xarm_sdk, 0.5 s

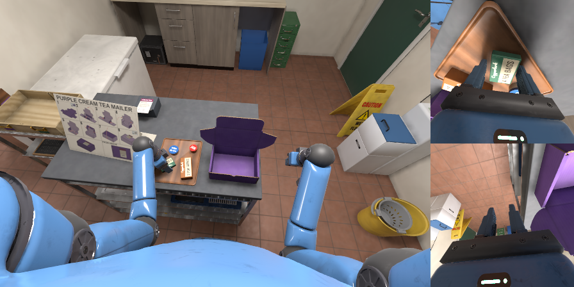R 487 -284 150, 38 -1 -93, 1 100 0, 30. L 482 294 21, 13 -16 -98, 78 63 0, 65. Base. Camera 100 7 837, 55 6 -84, 10 -99 0
right.set_servo_cartesian([487.1, -284.5, 150.2, -179.9, 22.2, 179.3])
right.set_gripper_position(274)
left.set_servo_cartesian([482.4, 293.7, 20.7, -179.7, 12.0, 129.2])
left.set_gripper_position(585)
base.move(0.0, 0.0, 0.0)

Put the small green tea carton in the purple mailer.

right.set_servo_cartesian([487.0, -284.4, 150.4, -179.9, 22.2, 179.2])
left.set_servo_cartesian([482.6, 293.7, 32.3, -179.8, 12.0, 129.2])
left.set_gripper_position(395)
base.move(0.0, 0.1, 0.0)
